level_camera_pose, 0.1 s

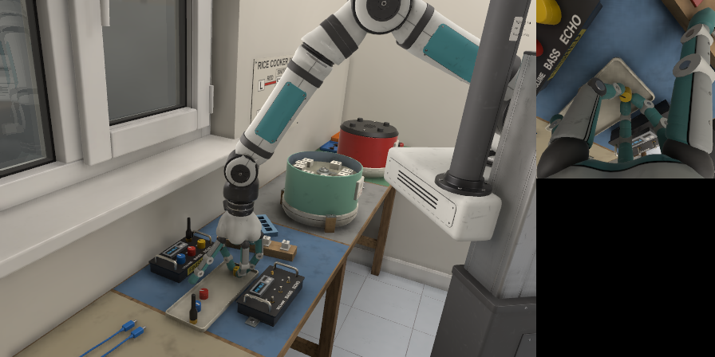R -34 556 824, 0 100 1, 83 0 -56, 16, tips 0 -16 146, 108 -35 134, 9 13 146, -9 13 146, -111 -36 131. Base. Camera 579, 2 37 93, 100 -7 0
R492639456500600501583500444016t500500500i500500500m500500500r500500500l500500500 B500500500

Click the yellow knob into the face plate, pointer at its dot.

R492639456500600501583500444001t500509495i495502504m494494496r504494496l507502506
